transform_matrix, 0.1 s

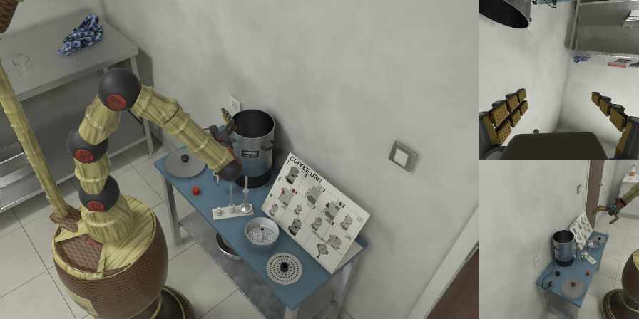R 448 -122 532, 59 80 -10, -80 56 -20, 132. Base. Camera -457 -892 1557, 57 39 -72, 57 -82 0
matrix: 0.106 -0.803 0.586 0.448 -0.203 0.559 0.804 -0.122 -0.973 -0.204 -0.104 0.532; gripper: 0.132
base: 0.000 0.000 0.000

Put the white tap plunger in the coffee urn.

matrix: 0.108 -0.803 0.587 0.447 -0.203 0.560 0.803 -0.122 -0.973 -0.206 -0.102 0.532
base: 0.015 0.009 -0.002
